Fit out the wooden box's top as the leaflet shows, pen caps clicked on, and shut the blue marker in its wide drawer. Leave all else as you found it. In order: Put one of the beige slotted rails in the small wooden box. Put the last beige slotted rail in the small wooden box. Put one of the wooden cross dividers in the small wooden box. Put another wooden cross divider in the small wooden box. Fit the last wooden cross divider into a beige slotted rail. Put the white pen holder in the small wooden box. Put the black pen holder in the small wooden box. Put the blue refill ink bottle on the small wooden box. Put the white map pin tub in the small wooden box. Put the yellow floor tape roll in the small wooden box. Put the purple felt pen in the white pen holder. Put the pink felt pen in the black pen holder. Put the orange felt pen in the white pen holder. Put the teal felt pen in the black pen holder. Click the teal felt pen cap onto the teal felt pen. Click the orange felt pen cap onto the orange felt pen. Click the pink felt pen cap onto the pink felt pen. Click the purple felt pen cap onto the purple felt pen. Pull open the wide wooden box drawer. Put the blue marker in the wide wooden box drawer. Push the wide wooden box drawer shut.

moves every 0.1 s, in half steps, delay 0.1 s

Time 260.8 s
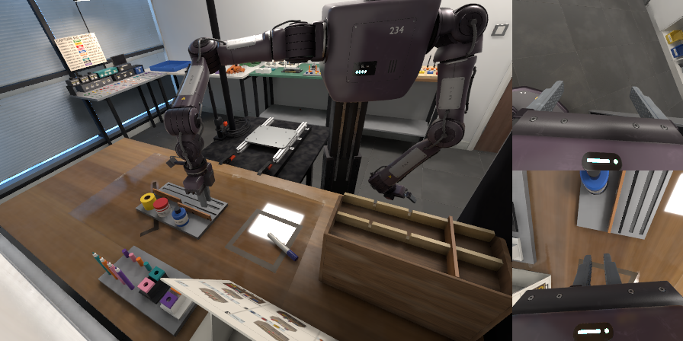C536 R440630398499600497526503596019e453529465 L655709462568572514553464423110e645598428

R435540562503526500500
R443546554501526499500
R461544541501524499500
R482532522503516500500
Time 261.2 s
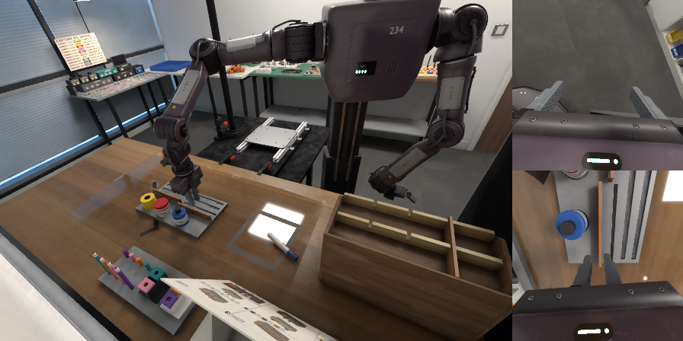C536 R425640410500600499545501589019e454530467 L655709462568572514553464423110e645598428

R495518510501508501500
R501506504
hold
hold
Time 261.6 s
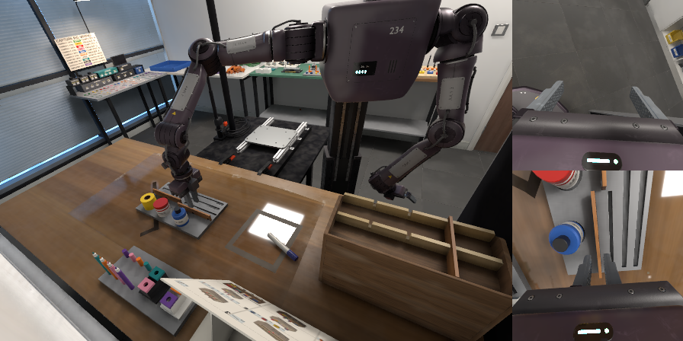C536 R424644412500600500550500587019e453530464 L655709462568572514553464423110e645598428

hold
R503498500
R503504500
R506512500
R507526502
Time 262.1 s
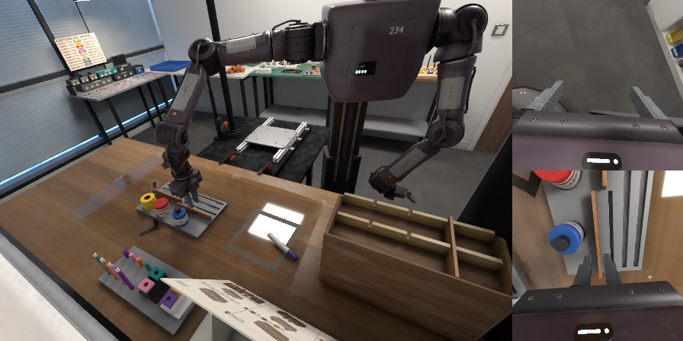C536 R424644412500600500550500587019e453530464 L655709462568572514553464423110e645598428

R506542503
R504546502e502514463
R503538500e504518472
R503526503e501516480
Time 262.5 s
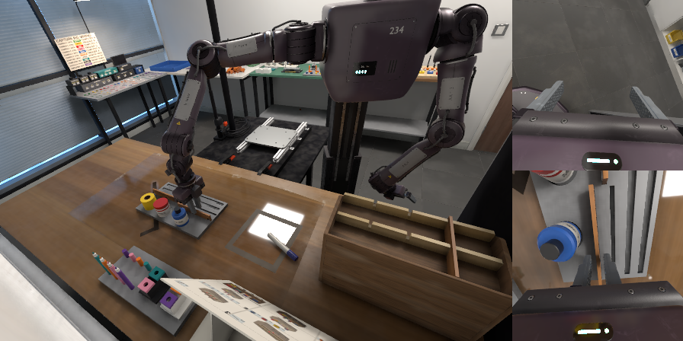C536 R424653412500600500550500587019e453531458 L655709462568572514553464423110e645599428

R501516504e502510487
R503508500
hold
hold
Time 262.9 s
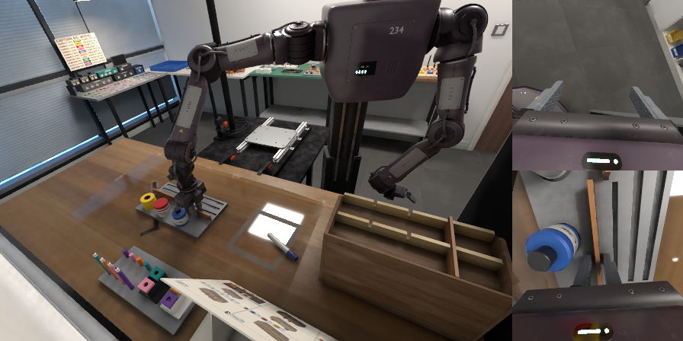C536 R424658412500600500550500587019e454533455 L655709462568572514553464423110e645598428

R501496501500500500481
hold
hold
R503498503
hold
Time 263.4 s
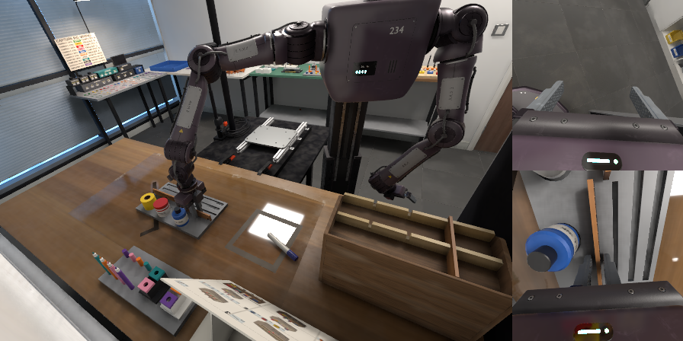C536 R424658412500600500550500587011e454533455 L655709462568572514553464423110e645598428

hold
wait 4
R504498502
R506498500
hold
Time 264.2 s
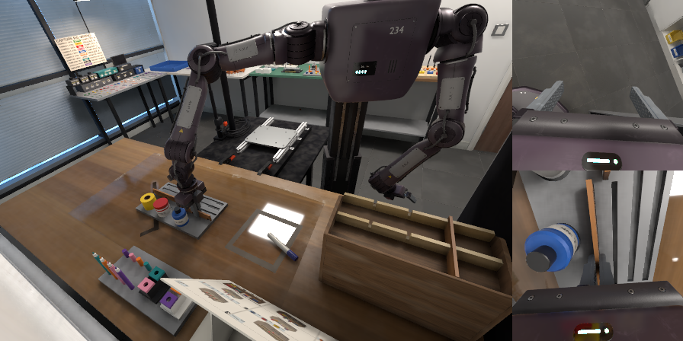C536 R424658412500600500550500587005e454533455 L655709462568572514553464423110e645598428

hold
R504484502
R503468503
R503444503
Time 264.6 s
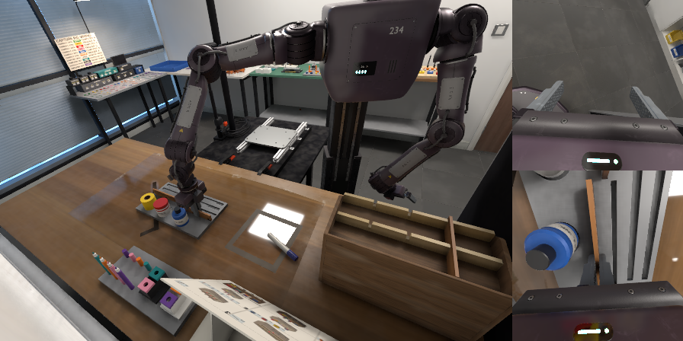C536 R425657412500600500550500587005e454533456 L655709462568572514553464423110e645598428

R504424502
R513414491500490500500
R528414477500480500500
R549434459500472500500
